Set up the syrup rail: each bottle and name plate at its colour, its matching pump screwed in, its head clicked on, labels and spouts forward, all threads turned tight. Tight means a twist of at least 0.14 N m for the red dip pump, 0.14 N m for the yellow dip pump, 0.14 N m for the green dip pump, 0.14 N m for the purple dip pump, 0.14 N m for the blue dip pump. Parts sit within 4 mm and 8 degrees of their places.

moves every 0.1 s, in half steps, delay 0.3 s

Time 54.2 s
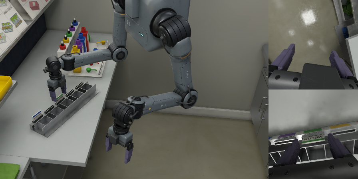C536 R397771605501600500552500585074e479719641 L485752478489599487422500563094e561717538

R543490586501558496500
R546496595503554495500
R546500595503550497500
R546502595503548497500
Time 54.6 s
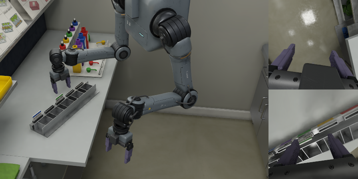C536 R402765615503600499579498562074e483719645 L485752478489599487422500563094e561717538

R548502597503548495500
R548500595503548495500
R548498595503550497500e545490519
R548500595505550496500
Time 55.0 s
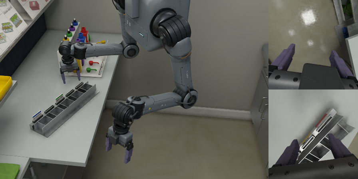C536 R412765636505600499596495527077e496719651 L486752478489599487422500563094e561717538

R546500597505550496500
R544500596505552496500
R544500596505552495500
R542500598505550495500
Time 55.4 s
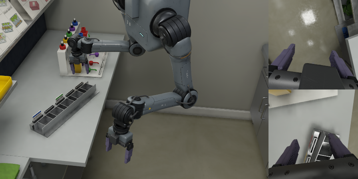C536 R423765658507600499599493489077e506717654 L486752478489599487422500563094e561717538

R540502599507550496500
R540504599507552496500
R538502599507550496500
R535502600507548496500
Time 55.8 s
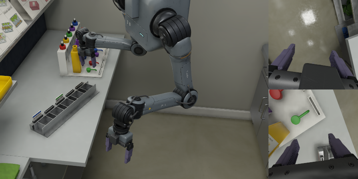C536 R432765679510600499587491451077e511716653 L485752478489599487422500563094e561717538

R533502603507548496500
R533500603507548496500e477500538
R531500601507550496500e475498544
R529500602507550496500e471498546
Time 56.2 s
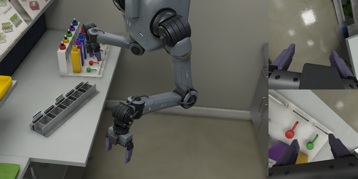C536 R441766701512599499562492422077e509716656 L485752478489599487422500563094e561717538

R527506596509554495500e468496542
R524514585511558495500e468494540
R517520560510550497500e473496530
R508520529508536498500e482498516
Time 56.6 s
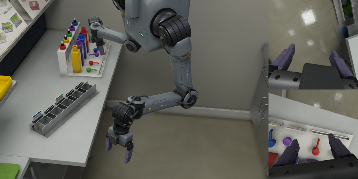C536 R448766724515599498527494404077e503716664 L485752478489599487422500563094e561717538

R503514510503522497500e491500505
R501506502e496500501
hold
R500500500
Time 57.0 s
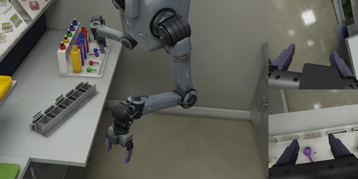C536 R451770735517599499494500400077e497715671 L485752478489599487422500563094e561717538

hold
hold
R497522503502500499500
R495542505
R496546501
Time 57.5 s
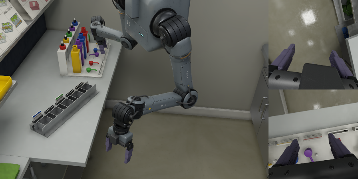C536 R451770735517598498492500400077e496715671 L485752478489599487422500563094e561717538

R500542500
R502532499
R500520500
hold
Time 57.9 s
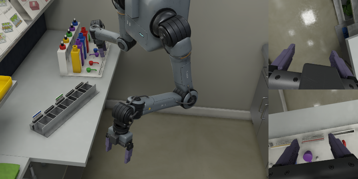C536 R450779735517598499492500400077e492717668 L485752478489598487422500563094e561717538

hold
R502500501500500500460
R502500499500500500460
R499500498500500500460
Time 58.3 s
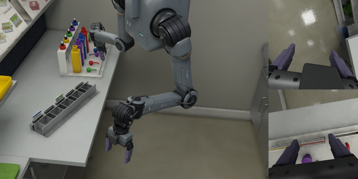C536 R450782735517598499492501400077e488717666 L485752478489599487422500563094e561717538

hold
R500500500500500500460
R500500500500500500490
R500500500500500500490
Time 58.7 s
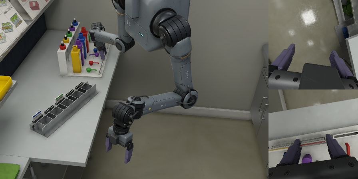C536 R450782735517598499492501400060e489717666 L485752478489599487422500563094e561717538

R500500500500500500490
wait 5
R500482500500498500500
R499466498499492502500
R496462487497472503500
R490466472493452506500
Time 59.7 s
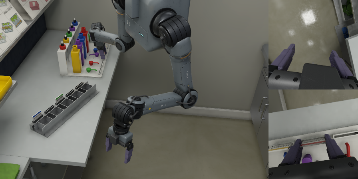C536 R450782735517598499492501400059e489717666 L485752478489599487422500563094e561717538

R481476447492440508500
R475484426494434508500e533506453
R471490411496432507500
R469494405495432505500
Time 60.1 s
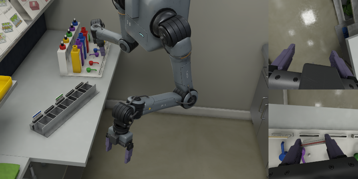C536 R449774731514599500518498402059e495717664 L486752478489599487422500563094e561717538

R466494402495432505500
R466492403498432507500
R469490407498432507500
R469490407498434507500
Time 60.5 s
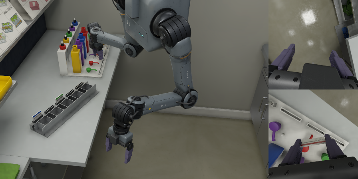C536 R442772711508600503565497424059e502718653 L486752478489599486422500563094e561717538

R468492409500432506500
R468494409502432506500e535488500
R470494409504432505500e534488517
R469494407504432505500
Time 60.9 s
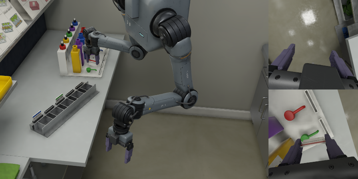C536 R435770690502600504594500467059e510717644 L485752478489599487422500563094e561717538

R467494405505432505500
R465492404505432505500
R465492406507432502500
R468494409507434502500
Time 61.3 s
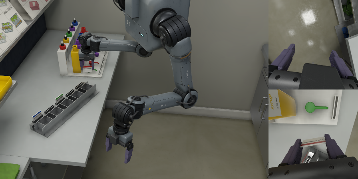C536 R428768669495600507598503519059e518714647 L486752478489599487422500563094e561717538

R474504424507434502500
R479514441507438502500
R486518466507454502500
R491514490505472503500
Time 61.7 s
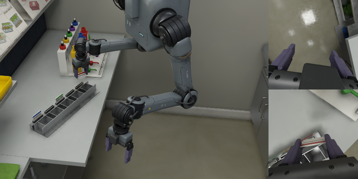C536 R421767649489599509575502566059e517713661 L485752478489599487422500563094e561717538

R498510501502486501500
R500504500
hold
hold
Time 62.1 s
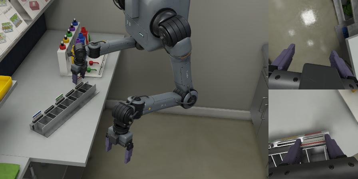C536 R419770643485598509552500586059e513713666 L485752478489599487422500563094e561717538

hold
hold
R501504498
R501508496498502499500
R501508498
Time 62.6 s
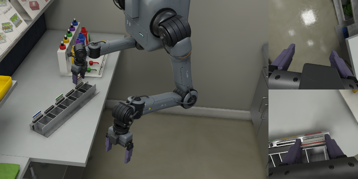C536 R419771643485598509551500586059e513713666 L485752478489599487422500563094e561717538

R499506498
hold
R499502502
hold
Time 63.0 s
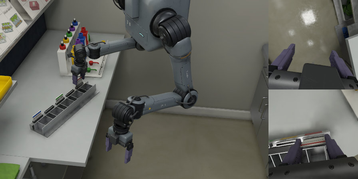C536 R419772642485599508552501585059e514713664 L485752478489599487422500563094e561717538

R500504500
R500508500
R500512500
R502516499
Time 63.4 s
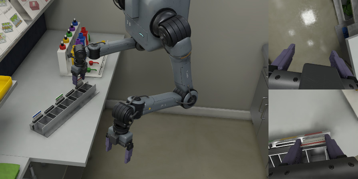C536 R419772642485599509552500585059e513713664 L485752478489599487422500563094e561717538

R502522499
R502524499
R502526499
hold
hold
